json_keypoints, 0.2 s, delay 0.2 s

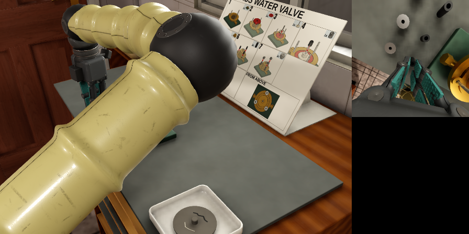R 674 136 926, 0 0 -100, -9 -100 0, 13. Camera 197 -589 1405, 63 57 -53, 65 -76 -5
{"arm": {"points": [674.1, 135.6, 1045.6, 675.9, 152.3, 925.7, 672.9, 119.7, 925.6]}}

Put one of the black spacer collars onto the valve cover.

{"arm": {"points": [674.5, 135.8, 1069.9, 675.5, 146.0, 949.9, 673.7, 126.1, 949.8]}}
